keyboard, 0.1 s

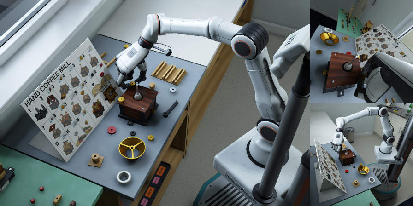R -103 1299 1269, -1 100 0, -86 -1 -50, 6, tips 25 47 153, 26 86 155, 9 62 102, -14 57 91, -30 56 82. Base. Camera 1389, 0 74 67, 100 1 0

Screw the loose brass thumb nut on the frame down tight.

> e1 x6 middle 0 0 -2 ring 0 0 -2 little 0 1 -2
